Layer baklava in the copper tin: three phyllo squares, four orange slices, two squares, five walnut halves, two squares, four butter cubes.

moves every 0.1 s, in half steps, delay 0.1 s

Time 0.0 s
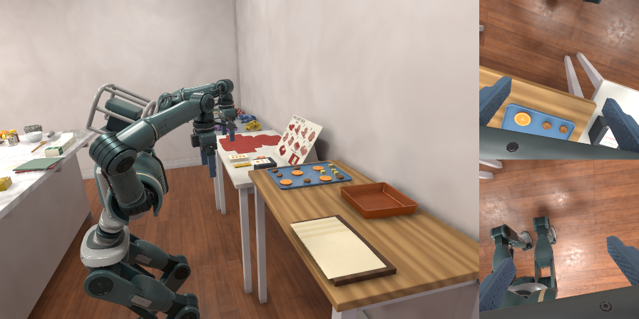C519 R471582463500600501532501405110e422547408 L482578549499600500468500595110e415541577

hold
R500496500 L500496500
R500488500e500488500 L500488500e500488500
R500478500e500476500 L500478500e500476500
R500468500e500466500 L500466500e498464501
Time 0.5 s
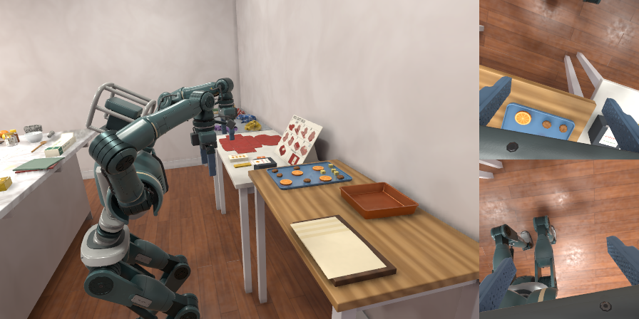C519 R471580463500600501532501405110e422546409 L482576549499600500468500595110e415540577

R500458500e500460500 L500458500e500460500
R500448500e500454503 L500448500e502458496
R500448500e500456503 L500450500e502460496
R500456500e500458500 L500456500e502460499
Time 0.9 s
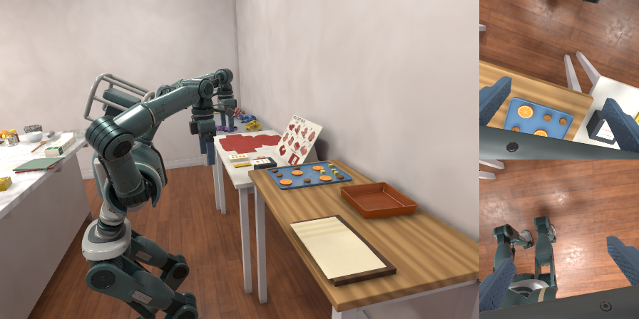C519 R471570463500600501532501405110e422537409 L482566549499600500468500595110e416532577

R500460500e500458500 L500460500e501460502
R500460500e500458500 L500458500e500458500
R500460500e500460500 L500462500e500458500
R500460500e500460500 L500460500e500458500
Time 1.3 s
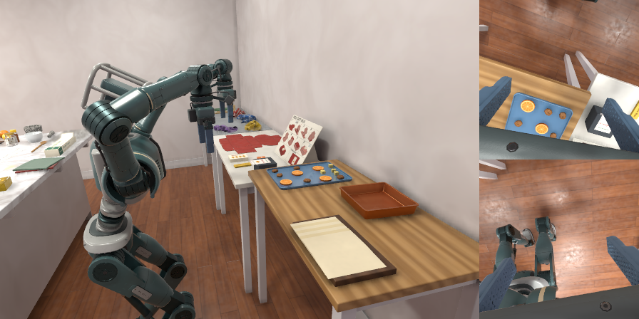C519 R471561463500600501532501405110e422528409 L482557549499600500468500595110e416523577

R500462500e500460500 L500462500e498458501
R500460500e500460500 L500460500e500458500
R500458500e500460500 L500458500e500460500
R500458500e500460500 L500458500e500460500
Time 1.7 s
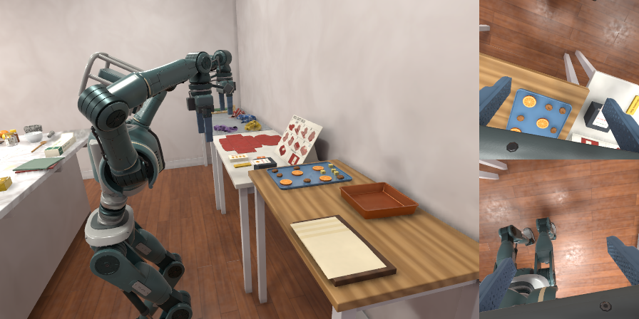C519 R471553462500600501532501405110e422519409 L482548549499600500468500595110e415514577

R500460500e500460500 L500460500e500460500
R500462500e500460500 L500462500e500460500
R500462500e500460500 L500462500e500460500
R500460500e500460500 L500460500e500460500
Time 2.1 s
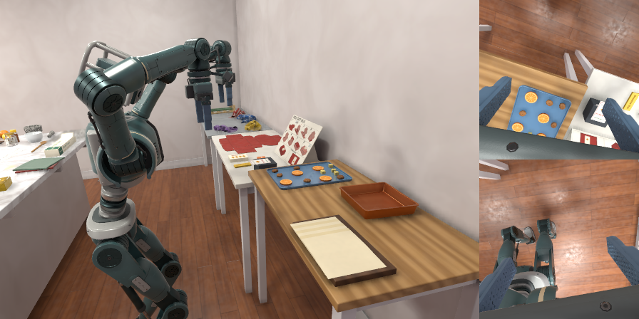C519 R471544462500600501532501405110e422511409 L482540549499600500468500595110e416506577

R500460500e500460500 L500460500e500460500
R500464500e502460499 L500462500e501460502
R500472500e502462496 L500470500e498458504
R500482500e502472496 L500482500e498468504
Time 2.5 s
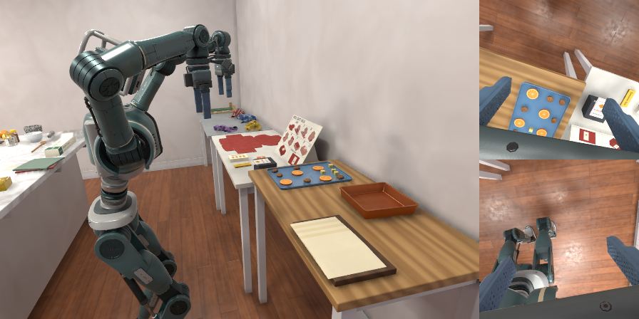C519 R471536463500600501532501405110e422502409 L482531549499600500468500595110e416497577

R500492500
hold
hold
hold
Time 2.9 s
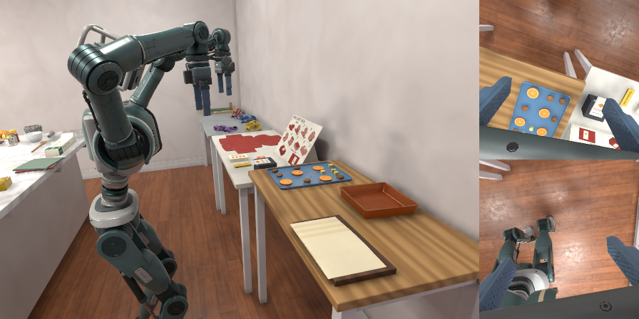C519 R471535463500600501532501405110e422499408 L482530549499600500468500595110e415493577

hold
B502499498
B506495491
B512491482
B518486474
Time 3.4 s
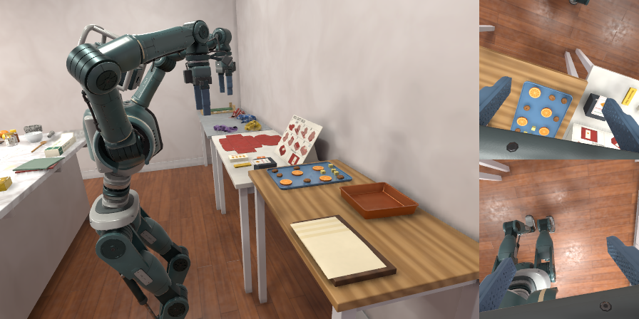C519 R471534461500600500531500405110e423499408 L484530547499600500470500595110e417493577

B524481466
B529476458
B534472450
B538469444
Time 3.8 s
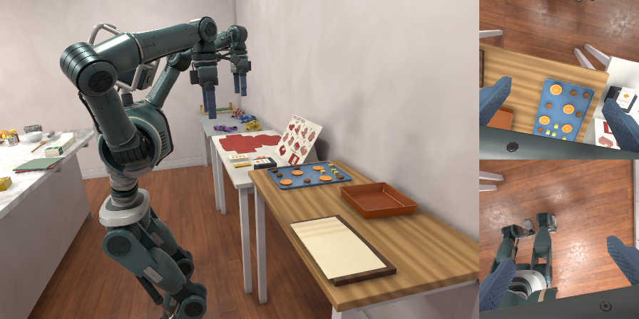C519 R479534445500600500520500402110e424499399 L501530530499600500481500598110e435493568

B541466439
B544463435
B546461431
B548459429
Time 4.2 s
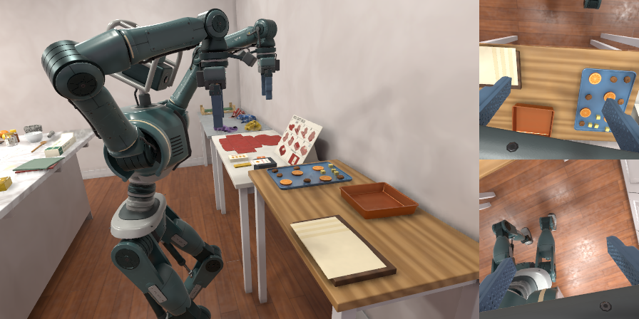C519 R487534418500600501501501400110e424499384 L524530497499600500499500600110e466493548

B548458428
B548459428
B547460429
B546461431
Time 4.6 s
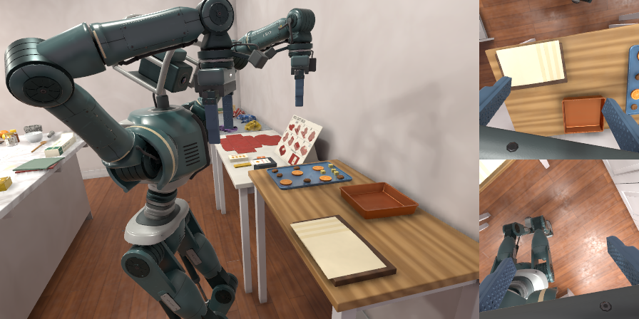C519 R490534385500600501480501402110e421499365 L543530454499600500521500598110e497493517

B544462434
B541465439
B538469444
B534473450
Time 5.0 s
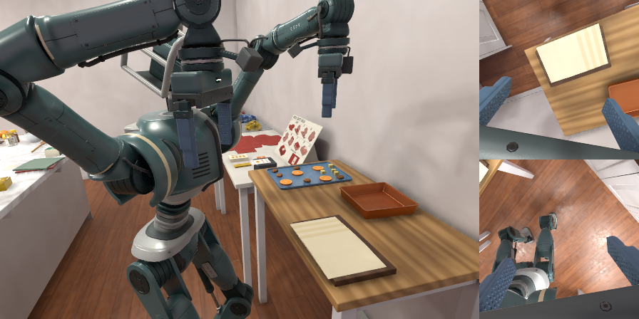C519 R486535356500600501461501408110e415499349 L552530413499600501539500592110e519493483

B529476457
B524480464
B519485472
B513490481
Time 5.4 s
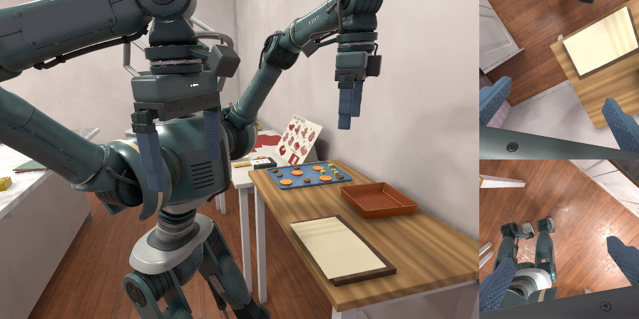C519 R481534338500600501450501413110e409499339 L553530386499600501550500586110e529493458

B507495490
hold
hold
hold
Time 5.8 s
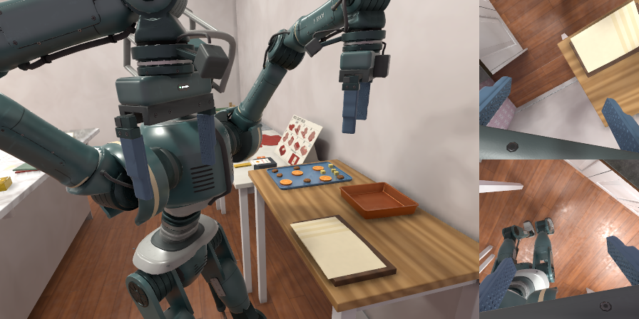C519 R479534334500600501448501415110e407499337 L553530381499600501552500585110e532493451

hold
hold
hold
L501502502500498500500
L502506503502494499500
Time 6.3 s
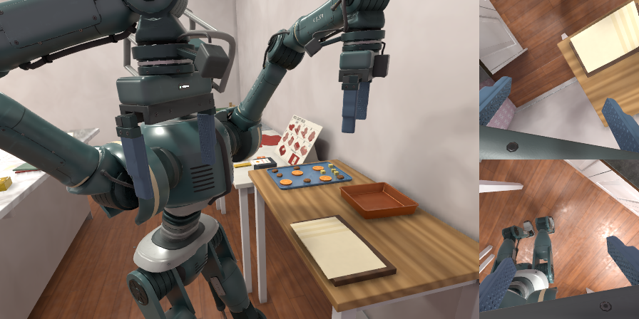C519 R479534335500600501448501414110e407499337 L553530381499600501552500585110e532493451

L504510502503488500500
L505512503504484499500e510506500
L507516505504478499500e514508502
L508520507504474499500e514508502
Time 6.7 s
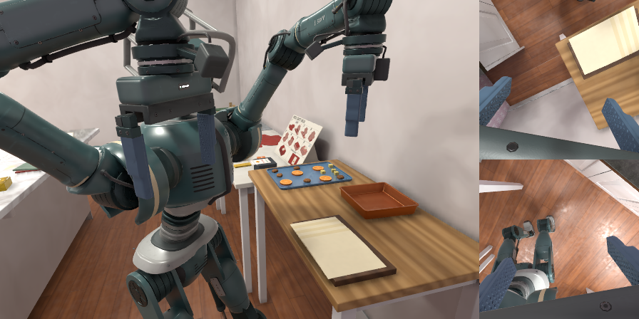C519 R479534335500600501448501415110e407499337 L553532382500600503545498589110e533494451

L509524508506470498500e514510502
L510526510508466497500e516510500
L510528510508462497500e518512501
L513532510508458494500e521512501
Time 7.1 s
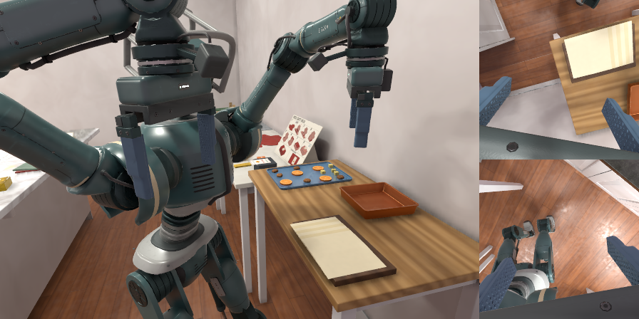C519 R479534335500600501448501415110e407499337 L555537384500600507525493597110e536496451

L514536512508456491500e521514501
L513534513508454491500e522516503
L513536513507450489500e524518504
L513538513506446488500e524518504
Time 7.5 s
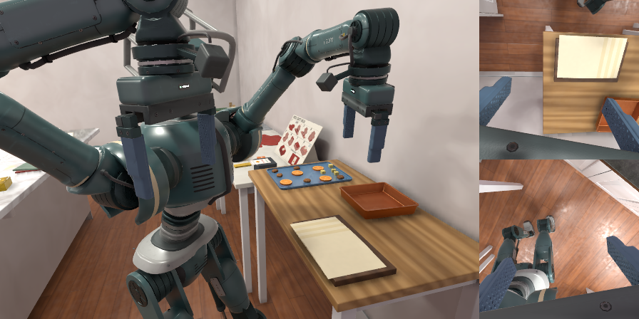C519 R479534335500600501448501415110e407499337 L558544386503599514492487599110e540499451

L514540514504444486500e525520503
L514538514505444483500e525522503
L516538513504444482500e525522503
L513538513501442482500e527524505
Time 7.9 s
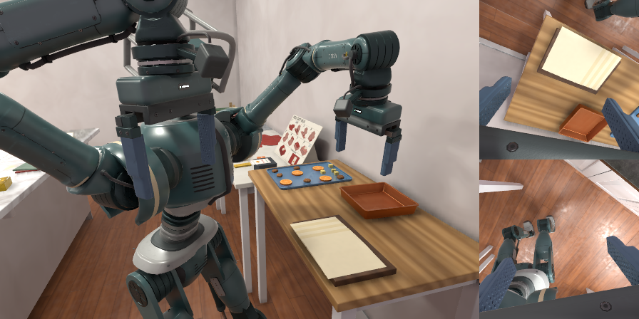C519 R479534335500600501448501415110e407499337 L561552389506598520452486587110e546503452

L513538513500440480500e527524505
L511538511498440478500e525526503
L513536510497442477500e525526506
L513536510494442477500e525526506
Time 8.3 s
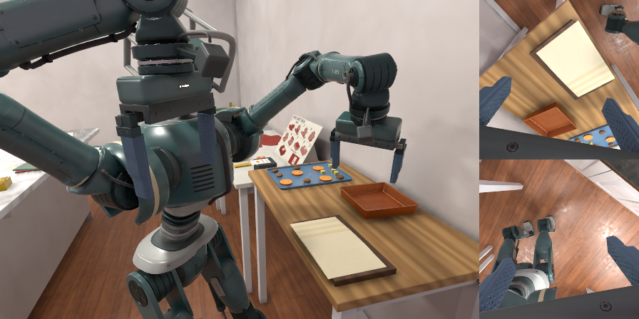C519 R479534335500600501448501415110e407499337 L564560392512596524418496558110e551508454

L510534510491442476500e523526507
L509532508491444476500e522526508
L509530505489446476500e521526507
L509528505487446477500e519526508
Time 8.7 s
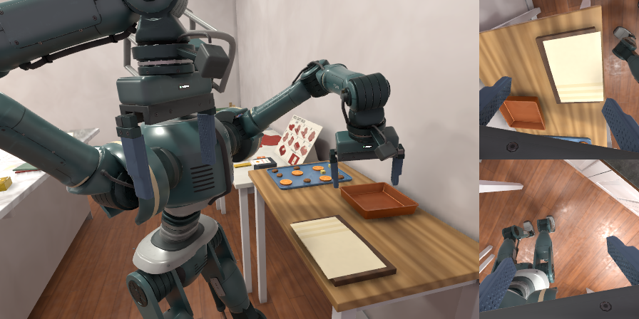C519 R479534335500600501448501415110e407499337 L566568394518595525403514519110e556514455

L509526505485448478500e519526508
L509524505485450478500e517526509
L508522504484452480500e517524509
L505520503482454481500e515522509
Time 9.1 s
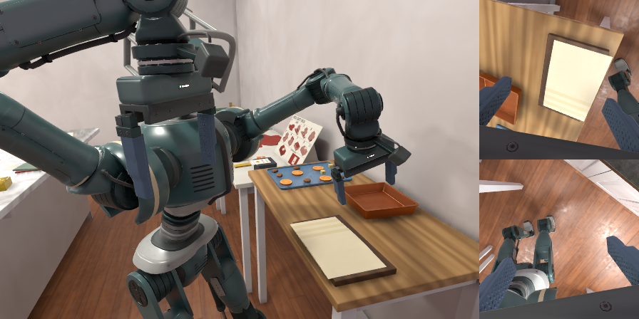C519 R479534335500600501448501415110e407499337 L569573395525594524407530479110e560519457

L505518503484458482500e513522507
L504518502483462485500e512522506
L506516501484464487500e511518507
L506512501484468487500e509516505
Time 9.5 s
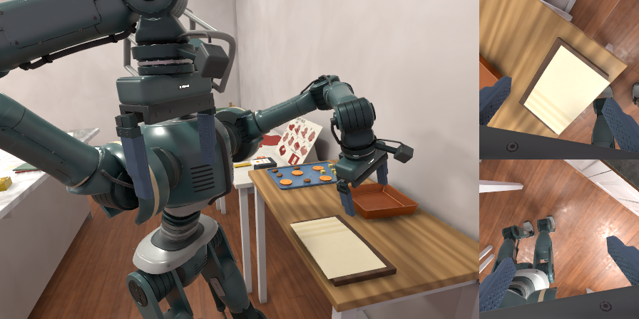C519 R479534335500600501448501415110e407499337 L570577396530593521423537447110e563524458

L504510502486472488500e508514507
L503508500488476491500e507514505
L503508500489480493500e505512503
L503506500492484493500e505508503
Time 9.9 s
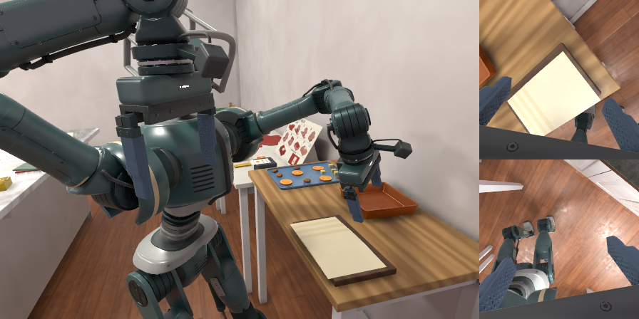C519 R479534335500600501448501415110e407499337 L571580396534592518440536429110e565527460

L501504502493488495500
L500504500495492497500
hold
L500500500500498500500
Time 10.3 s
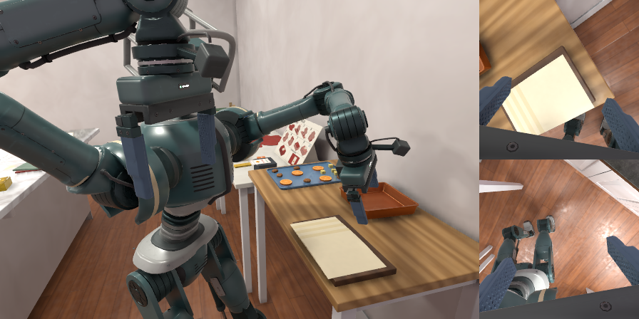C519 R479534335500600501448501415110e407499337 L571581396536592517449534421110e566529460

hold
hold
hold
L512512529498500504460
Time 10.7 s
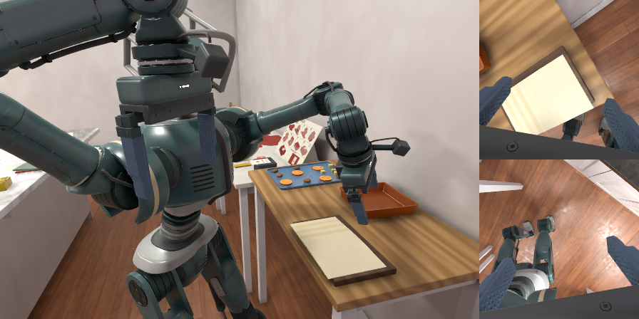C519 R479534335500600501448501415110e407499337 L571581396536592517450534421110e566529460

L526524561498500507460
L535532587496500508460
L537534596495500509460
L538536597496498511460
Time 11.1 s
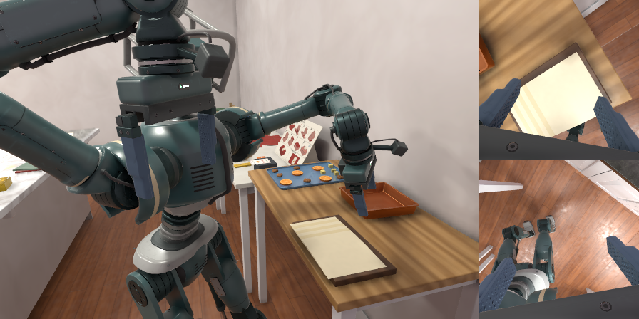C519 R479534335500600501448501414110e407499337 L577586409531594515448530420085e569532473

L538536597496498511460
L540536599496500511463
L540536599495500509500
L538536597496500511500
